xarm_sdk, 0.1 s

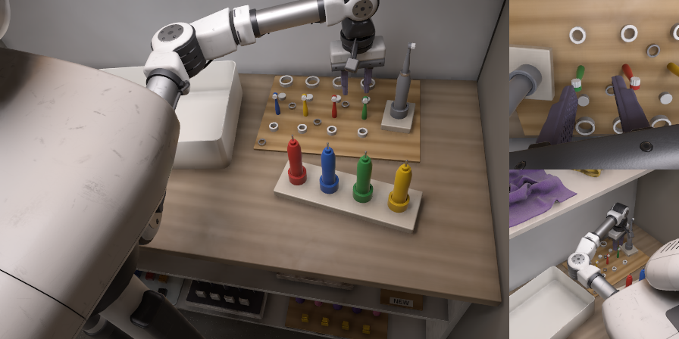R 781 -209 125, 0 -1 -100, -37 93 -1, 37. Base. Camera 52 -391 800, 51 36 -78, 40 -90 -16
arm.set_servo_cartesian([781.0, -208.9, 125.5, -179.6, -0.2, -158.1])
arm.set_gripper_position(288)
base.move(0.0, 0.0, 0.0)

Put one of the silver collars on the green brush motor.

arm.set_servo_cartesian([814.0, -185.6, 111.5, -179.3, 0.0, -153.2])
base.move(0.1, 0.0, 0.0)
